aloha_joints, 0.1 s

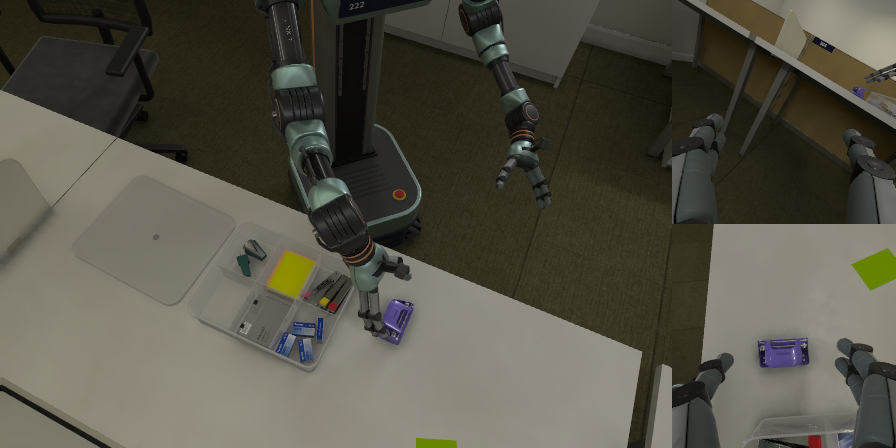R joints 53 7 53 27 -86 44, 740 -224 845, 36 35 -86, 69 -72 0, 114, tips 0 -65 146, 12 65 147, -12 65 147. L joints -15 19 83 130 -32 -2, 511 255 677, 88 -46 -14, -36 -83 43, 126, tips 0 75 145, 12 -74 147, -12 -74 147. Torso joints 604. Camera 1078 -468 1756, -50 19 -85, 34 94 1
[-0.260, 0.328, 1.453, 2.261, -0.554, -0.040, 1.00, 0.000, 0.075, 0.145, 0.012, -0.074, 0.147, -0.012, -0.074, 0.147, 0.928, 0.128, 0.929, 0.468, -1.494, 0.764, 0.90, 0.000, -0.065, 0.146, 0.012, 0.065, 0.147, -0.012, 0.065, 0.147, 0.604]

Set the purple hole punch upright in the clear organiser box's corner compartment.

[-0.261, 0.328, 1.453, 2.261, -0.554, -0.040, 1.00, 0.000, 0.075, 0.145, 0.012, -0.074, 0.147, -0.012, -0.074, 0.147, 0.936, 0.116, 0.856, 0.455, -1.440, 0.732, 0.87, 0.000, -0.063, 0.147, 0.012, 0.062, 0.148, -0.012, 0.063, 0.147, 0.604]
